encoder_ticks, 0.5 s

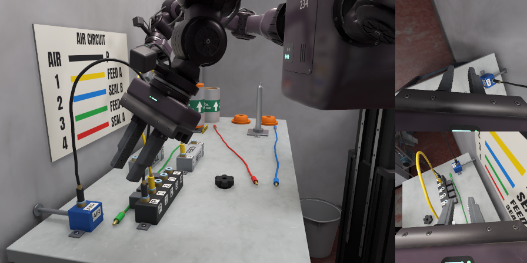R joints 114 82 -104 110 -58 34 -102, 486 -245 281, 24 68 -69, 84 -50 -20, 27. L joints 128 52 -128 132 -69 -20 -145, 468 232 191, 51 13 -85, 69 -65 32, 27. Torso joints 742. Base. Camera 396 663 356, -7 -96 -26, -100 7 -1
3345,2980,861,3302,1393,2439,886,27,3499,2641,593,3551,1260,1818,403,27,742,0,0,2048

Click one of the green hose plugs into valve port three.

3172,2781,834,3169,1594,2502,909,27,3500,2642,593,3553,1259,1818,404,27,742,0,0,2048
